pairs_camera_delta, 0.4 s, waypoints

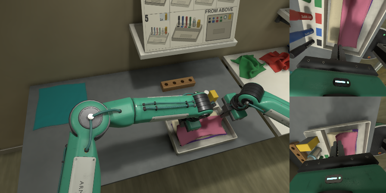R 375 87 831, -10 45 89, 25 87 -42, 3. L 172 126 788, -11 45 89, 25 87 -42, 3. Base. Camera 1601, 6 -57 -82

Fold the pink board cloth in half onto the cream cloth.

R: position x=-6 y=-3 z=+32 rotation rx=+4.3 ry=-0.9 rz=+1.0 grip=+1 | L: position x=-8 y=-2 z=+32 rotation rx=+4.3 ry=-0.7 rz=+0.8 grip=-3 | base forward=+0 left=+0 turn_left=+0.0
